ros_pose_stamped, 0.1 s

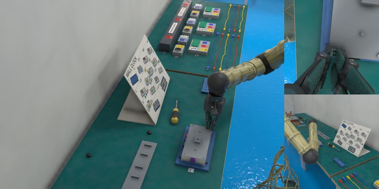R 474 -109 63, 0 -2 -100, 97 -23 0, 9. Base. Camera 480 1161 1105, 20 -79 -58, -97 -25 0
pose: {position: {x: 0.4738, y: -0.1090, z: 0.0630}, orientation: {x: 0.784, y: 0.621, z: -0.006, w: 0.006}}
gripper: {position: 0.0086}
base: {forward: 0.0000, left: 0.0000, turn_left: 0.000}

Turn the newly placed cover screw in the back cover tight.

pose: {position: {x: 0.4733, y: -0.1102, z: 0.0608}, orientation: {x: 0.782, y: 0.623, z: -0.010, w: 0.008}}
gripper: {position: 0.0225}
base: {forward: -0.0001, left: 0.0000, turn_left: 0.000}
